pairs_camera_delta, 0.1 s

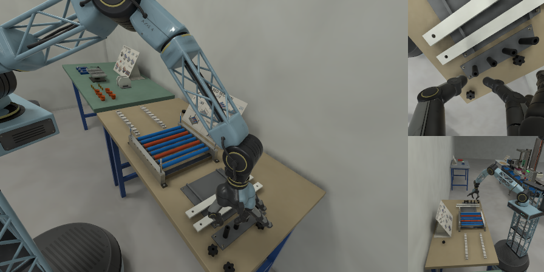R 85 277 645, -5 84 54, 99 -1 11, 33, tips 0 -31 176, 30 124 157, 0 25 178, -30 121 160. Base. Camera 1519, 10 -84 -53

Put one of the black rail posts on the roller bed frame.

position x=+0 y=+5 z=+3 rotation rx=-0.1 ry=+0.2 rz=-0.4 grip=-8 thumb thumb_x=+0 thumb_y=+1 thumb_z=+0 index index_x=+0 index_y=+1 index_z=+0 middle middle_x=+0 middle_y=+1 middle_z=+0 ring ring_x=+0 ring_y=+4 ring_z=-3 | base forward=+0 left=+0 turn_left=+0.0
